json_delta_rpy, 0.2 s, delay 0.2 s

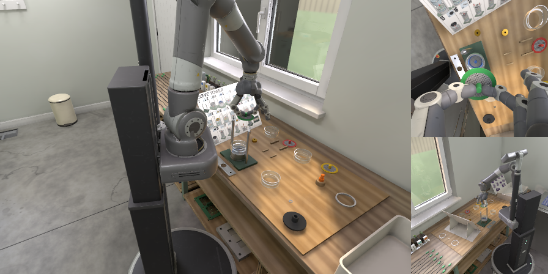R 354 241 267, 1 0 -100, 100 0 1, 7, tips 0 -18 157, 30 94 177, 0 13 160, -30 94 176. Base. Camera 26 -730 780, 12 84 -53, 99 -14 0

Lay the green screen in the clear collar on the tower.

{"arm": {"position": {"x": -0.8, "y": 0.6, "z": -49.9}, "grip": 0.00}}
